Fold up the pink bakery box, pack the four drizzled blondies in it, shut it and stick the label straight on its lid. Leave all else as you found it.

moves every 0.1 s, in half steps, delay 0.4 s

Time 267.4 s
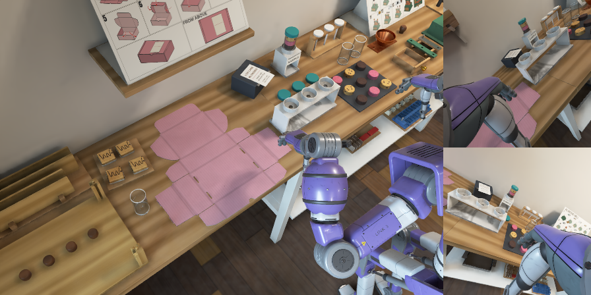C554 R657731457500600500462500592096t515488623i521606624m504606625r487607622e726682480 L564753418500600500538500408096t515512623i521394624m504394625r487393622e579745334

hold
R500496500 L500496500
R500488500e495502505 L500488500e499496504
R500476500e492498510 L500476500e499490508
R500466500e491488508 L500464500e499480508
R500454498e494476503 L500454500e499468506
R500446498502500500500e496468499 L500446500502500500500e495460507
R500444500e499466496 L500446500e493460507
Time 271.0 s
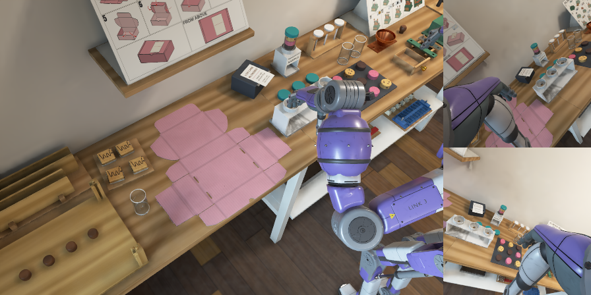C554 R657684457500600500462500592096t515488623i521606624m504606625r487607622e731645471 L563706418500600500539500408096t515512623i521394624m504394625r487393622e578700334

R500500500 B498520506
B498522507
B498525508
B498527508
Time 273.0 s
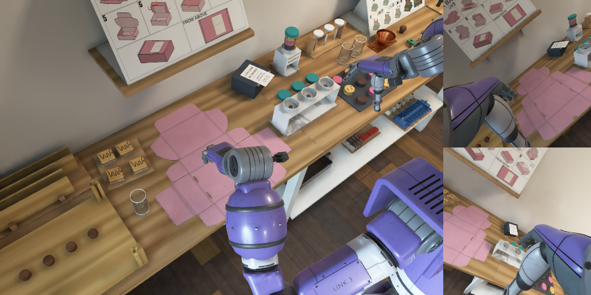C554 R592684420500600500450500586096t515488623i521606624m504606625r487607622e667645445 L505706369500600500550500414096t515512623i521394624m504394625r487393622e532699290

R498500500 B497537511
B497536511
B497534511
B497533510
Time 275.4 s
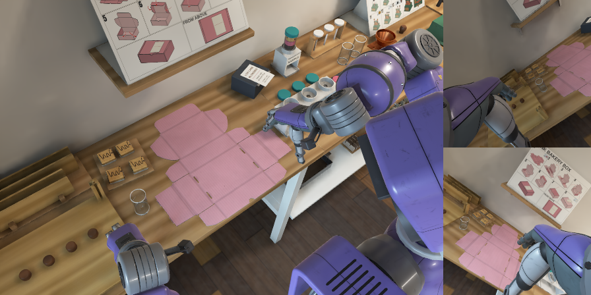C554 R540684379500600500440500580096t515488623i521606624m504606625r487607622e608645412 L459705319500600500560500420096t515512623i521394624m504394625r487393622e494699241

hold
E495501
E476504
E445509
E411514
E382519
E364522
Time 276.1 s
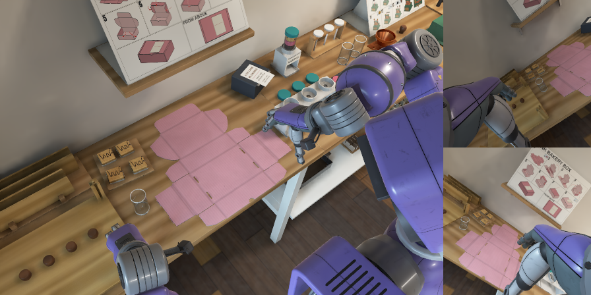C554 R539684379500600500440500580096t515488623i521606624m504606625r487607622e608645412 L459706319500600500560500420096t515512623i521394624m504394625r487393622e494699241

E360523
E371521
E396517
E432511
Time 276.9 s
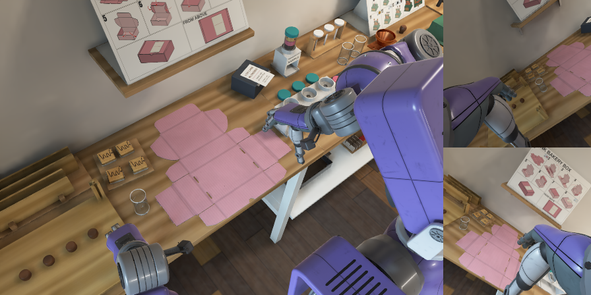C554 R539684379500600500440500580096t515488623i521606624m504606625r487607622e608645412 L459706319500600500560500420096t515512623i521394624m504394625r487393622e494699241

hold
hold
hold
R498502499
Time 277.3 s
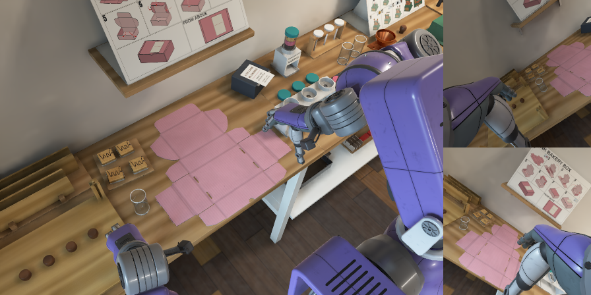C554 R539684379500600500440500580096t515488623i521606624m504606625r487607622e608645412 L459706319500600500560500420096t515512623i521394624m504394625r487393622e494699241

R498504493493500502500
R495510484485502504500
R492514474475502504500e501514506
R488518463465504506500e502518507
R483518452456506509500e504528511
R482518441444510511500e503536512
R481512436434514508500e505542514
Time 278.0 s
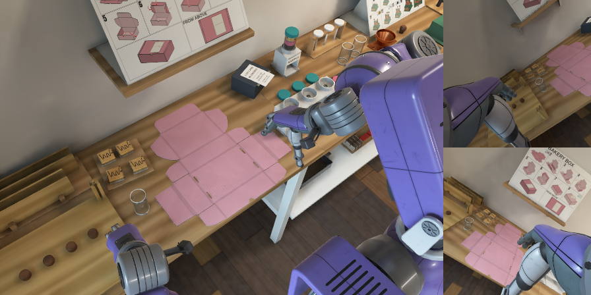C554 R539685377498600493440505580096t515488623i521606624m504606625r487607622e608647412 L459706319500600500560500420096t515512623i521394624m504394625r487393622e494699241

R480502430424516508500e506548515
R479486424415522506500e509552514
R477470428406528502500e510558513
R472448434396532499500e514562511
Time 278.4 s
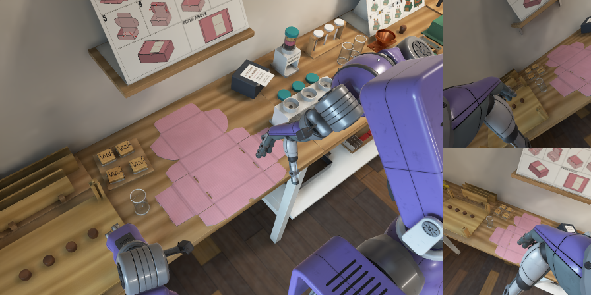C554 R535689364491590458444530577096t515488623i521606624m504606625r487607622e608652414 L459706319500600500560500420096t515512623i521394624m504394625r487393622e494699241

R470434450388536493500e517570510
R466420475378540486500e520574507
R462408507372542481500e525576504
R459406544368542476500e527576500
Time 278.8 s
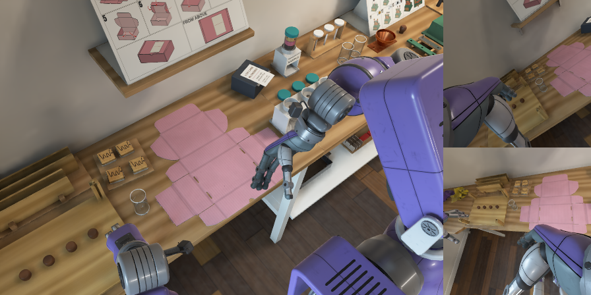C554 R529683347477548415454572553096t515488623i521606624m504606625r487607622e610663417 L459705319500600500560500420096t515512623i521394624m504394625r487393622e494700241

R456414582360542470500e530580497
R456432622354540468500e533580492
R461460651354538468500e536576489
R467496683350538467500
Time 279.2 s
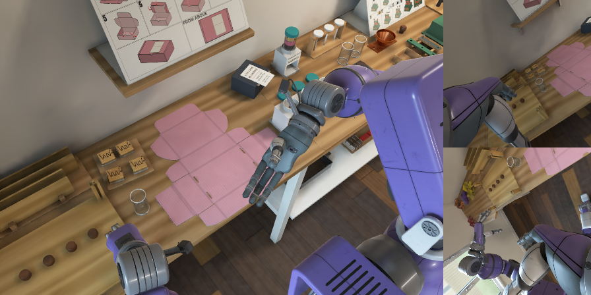C554 R521662344451471418471594484096t515488623i521606624m504606625r487607622e613677418 L459705319500600500560500420096t515512623i521394624m504394625r487393622e494699241

R478536702346538469500
R493578705348538473500
R510614696352538476500
R532618667368540483500e544546478
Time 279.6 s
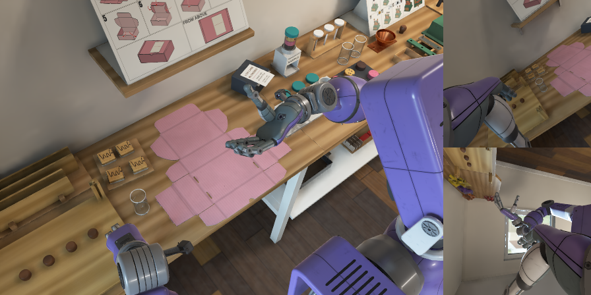C554 R512648368426435482474552419096t515488623i521606624m504606625r487607622e620693417 L459706319500600500560500420096t515512623i521394624m504394625r487393622e494699241

R551598629390542490500e541526486
R562582594408542493500e536516489
R566586572415540493500e532514491
R566590555422538491500e529510492
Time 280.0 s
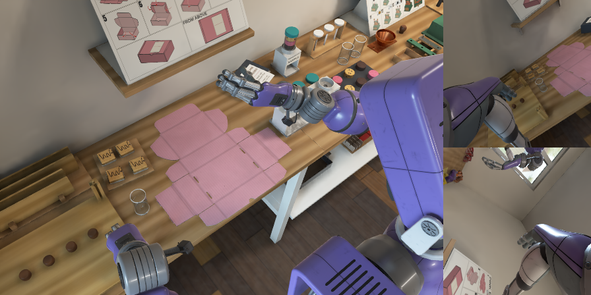C554 R510664414422480559452460422096t515488623i521606624m504606625r487607622e629708412 L459706319500600500560500420096t515512623i521394624m504394625r487393622e494700241

R568594539428538489500e527508490
R574592525434536488500e527506490
R572586511440534487500e526506492
R569578502448532486500e520504493
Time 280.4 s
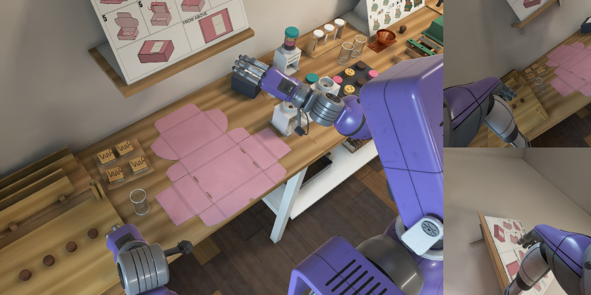C554 R523687437443536573433427484096t515488623i521606624m504606625r487607622e637712410 L459706319500600500560500420096t515512623i521394624m504394625r487393622e494700241

R565568494454530485500e519502494
R558560489460526487500
R552550487465522486500
R545540487474518488500
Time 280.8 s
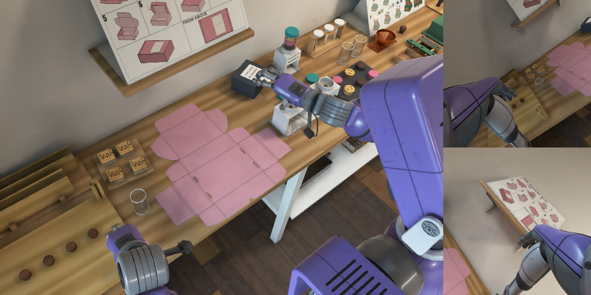C554 R539708443465574557431438537096t515488623i521606624m504606625r487607622e643714408 L459706319500600500560500420096t515512623i521394624m504394625r487393622e494699241

R537530488480516490500
R527522490483512492500
R518514493489508494500
R510508497
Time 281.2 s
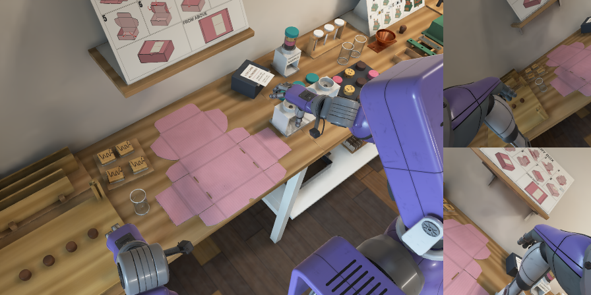C554 R554723439484592535437464568096t515488623i521606624m504606625r487607622e647714406 L459706319500600500560500420096t515512623i521394624m504394625r487393622e494699241

hold
hold
hold
hold
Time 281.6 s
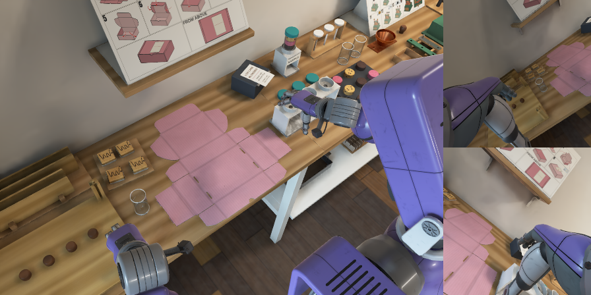C554 R559727437491596526441474576096t515488623i521606624m504606625r487607622e649715406 L459706319500600500560500420096t515512623i521394624m504394625r487393622e494699241

Le499514512
Le497526520
R499502502498500499500 L500502503e496524522
R486520519486500489500 L506514529497500500500e490504517
R469540542473500480500 L511530561e481482518
R455564556466500475500 L515544586494500501500e472482534
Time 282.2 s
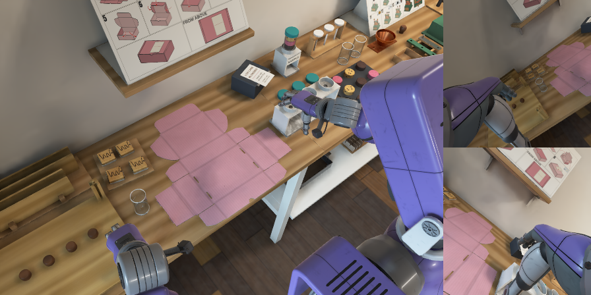C554 R559728437491596526441474576096t515488623i521606624m504606625r487607622e649715406 L459705319500600500560500420096t515512623i521394624m504394625r487393622e494701242

R450586563465500474500 L517554603e467498563
R455598556476500482500 L518554609497498500500e472524587
R462610547 L522558614496500502500e480544610
R472614537498500499500 L525560619494500501500
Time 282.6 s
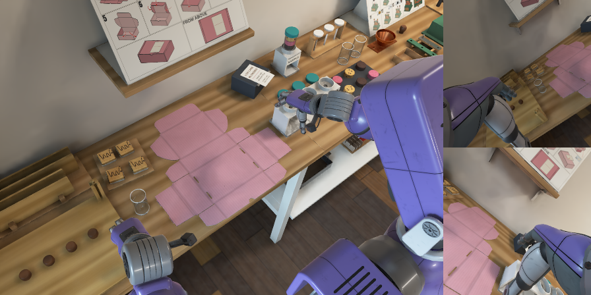C554 R558730439496598519440482578096t515488623i521606624m504606625r487607622e643714408 L460707323500600499560500420096t515512623i521394624m504394625r487393622e491701246

R478610529 L524558621494500501500
R486590519 L522556617496500502500
R493578510 L524560618496500502500
R498544503 L518566609496500502500
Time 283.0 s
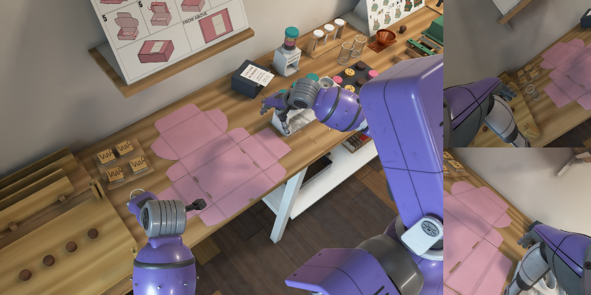C554 R548752452512599498439509579096t515488623i521606624m504606625r487607622e626715408 L464720347500600494561496421096t515512623i521394624m504394625r487393622e485705264

R500516500 L510578603496500502500
L499594584e539532567
L486610565
L479618544
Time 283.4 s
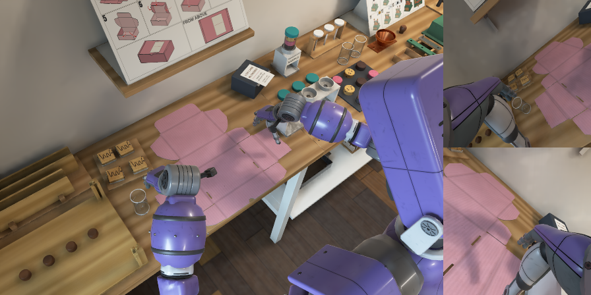C554 R544772456513599497439510579096t515488623i521606624m504606625r487607622e620720404 L469733372499599490561492421096t515512623i521394624m504394625r487393622e487714289

L479616532
R500500500 L486596519
L492580511
L496550502
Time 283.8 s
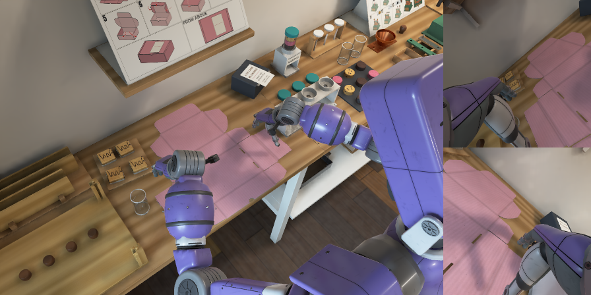C554 R544774456512599498439509579096t515488623i521606624m504606625r487607622e620720404 L469751390499599487561491421096t515512623i521394624m504394625r487393622e494719305

L498520499500500500500
hold
hold
R499514502 L500514500
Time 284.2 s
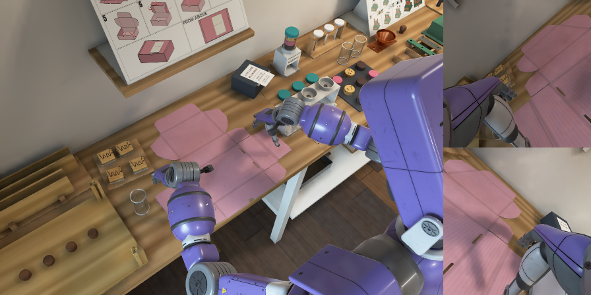C554 R544774456512599498439509579096t515488623i521606624m504606625r487607622e620721404 L466772396499599488561491421096t515512623i521394624m504394625r487393622e500723309

R499526502 L499526502
R500528500 L499526502
R502520501 L499518502
R500516500 L500516500
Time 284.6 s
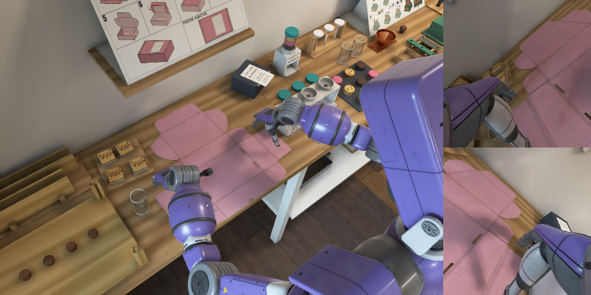C554 R544774456512599498439509579096t515488623i521606624m504606625r487607622e620721404 L465774395499599488561491421096t515512623i521394624m504394625r487393622e500724309

R500514500 L500514500
L500510500
R500504500
hold
